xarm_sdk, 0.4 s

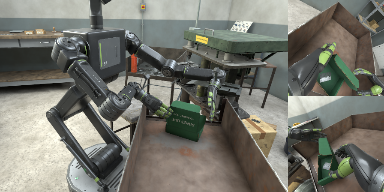R 388 115 761, 47 64 -60, 82 -57 4, 62, tips 15 8 125, 21 85 125, 4 86 125, -12 86 122, -28 88 110. L 535 167 802, -69 -56 -46, -72 55 42, 30, tips 55 -104 75, 26 -143 96, 4 -153 102, -18 -145 98, -40 -123 85. Base. Camera 740 -744 1253, -46 79 -41, 86 51 2
right.set_servo_cartesian([388.2, 115.2, 761.4, 176.5, -52.8, 58.3])
right.set_gripper_position(551)
right.move_thumb(14.5, 8.3, 124.8)
right.move_index(20.6, 85.3, 125.5)
right.move_middle(4.0, 85.7, 125.4)
right.move_ring(-12.5, 86.0, 121.6)
right.move_little(-27.8, 88.0, 109.6)
left.set_servo_cartesian([534.5, 167.3, 801.6, 137.6, -51.9, -91.6])
left.set_gripper_position(263)
left.move_thumb(55.2, -103.6, 74.6)
left.move_index(26.3, -143.1, 96.4)
left.move_middle(4.4, -153.4, 101.9)
left.move_ring(-17.5, -145.1, 97.6)
left.move_little(-39.8, -123.0, 85.0)
base.move(0.0, 0.0, 0.0)

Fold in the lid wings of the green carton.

right.set_servo_cartesian([392.1, 123.1, 760.6, 175.8, -52.6, 58.8])
right.set_gripper_position(552)
right.move_thumb(15.1, 8.7, 124.8)
right.move_index(20.6, 85.5, 125.5)
right.move_middle(4.1, 85.0, 125.0)
right.move_ring(-12.5, 86.5, 121.6)
right.move_little(-27.8, 88.3, 109.5)
left.set_servo_cartesian([526.9, 174.0, 804.2, 132.8, -52.7, -90.0])
left.set_gripper_position(262)
left.move_middle(4.5, -153.4, 102.0)
left.move_ring(-17.6, -144.3, 98.0)
